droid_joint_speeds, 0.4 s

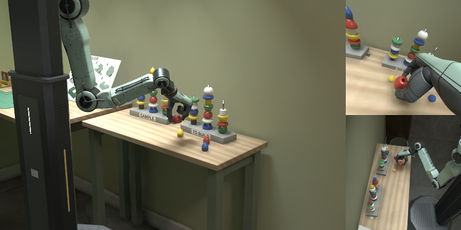R joints 61 2 113 32 -90 -26, 403 -305 114, 10 25 -96, 92 -39 -1, 27, tips 20 24 148, 20 86 150, 8 54 76, -13 50 68. Torso joints 677. Camera -1238 -1545 738, 76 59 -28, 61 -79 0

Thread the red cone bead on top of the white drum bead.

[-0.06, 0.30, -0.10, -0.34, 0.14, 0.68, 0.90, 0.000, 0.000, 0.000, 0.000, 0.000, 0.000, 0.000, 0.000, 0.000, 0.000, 0.000, 0.000, 0.000]
